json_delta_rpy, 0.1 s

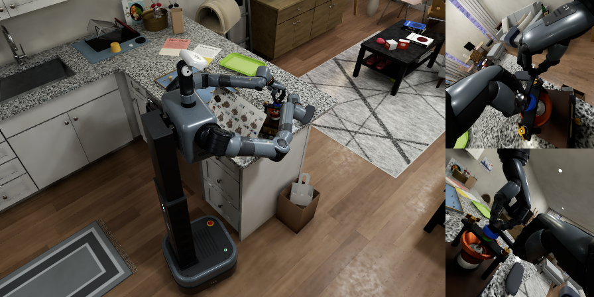R 708 109 212, 29 49 -82, 42 71 57, 0, tips 17 37 123, 24 49 123, 6 57 125, -14 43 56. L 667 177 221, -1 1 -100, -99 12 1, 15, tips 19 -31 123, 25 -63 124, 6 -62 124, -13 -40 60. Base. Camera -353 -1154 1494, 31 63 -71, 89 -46 -2

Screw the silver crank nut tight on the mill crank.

{"left": {"grip": 0.01, "thumb": {"thumb_x": -0.1, "thumb_y": 0.1, "thumb_z": -0.9}, "ring": {"ring_x": -0.1, "ring_y": -1.1, "ring_z": -0.9}}}
